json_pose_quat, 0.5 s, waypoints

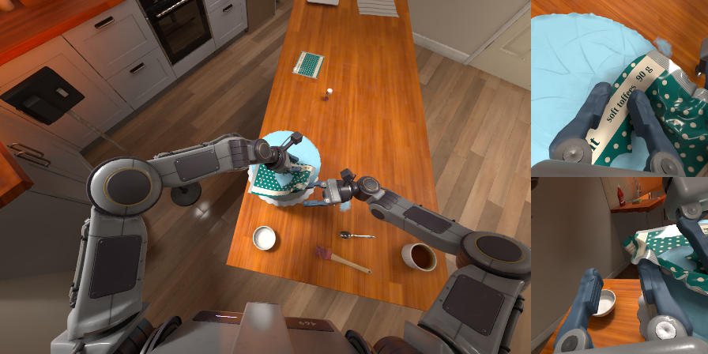R 366 -110 212, -16 99 -3, 99 16 0, 36. L 472 -79 197, 19 -68 -71, -96 -27 0, 17. Base. Camera 216 4 727, 36 2 -93, 6 -100 0
{"right": {"position": [0.366, -0.110, 0.212], "rotation": [0.529, -0.465, -0.548, -0.451], "gripper": 0.036}, "left": {"position": [0.472, -0.079, 0.197], "rotation": [0.232, 0.735, -0.560, 0.304], "gripper": 0.017}, "base": [0.000, 0.000, 0.000]}

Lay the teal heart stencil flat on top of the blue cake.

{"right": {"position": [0.364, -0.110, 0.214]}, "left": {"position": [0.474, -0.078, 0.195]}}
